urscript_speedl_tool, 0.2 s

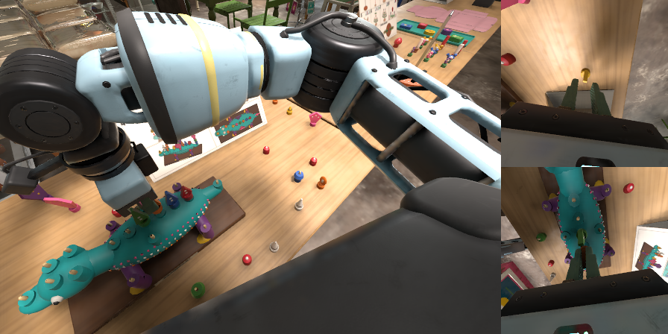R -181 315 157, 0 100 0, -65 0 76, 7. L -398 411 358, 20 98 7, -32 0 95, 24. Base. Camera 472, 0 80 60, 100 0 0

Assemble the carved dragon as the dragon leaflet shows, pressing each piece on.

speedl(in_tool([0.001, 0.000, 0.016, 0.00, 0.00, 0.00]), a=5) # right
rq_move(255) # right
speedl(in_tool([-0.003, 0.003, 0.068, 0.00, 0.00, 0.00]), a=5) # left
rq_move(199) # left
set_base([0.000, 0.000, 0.00])
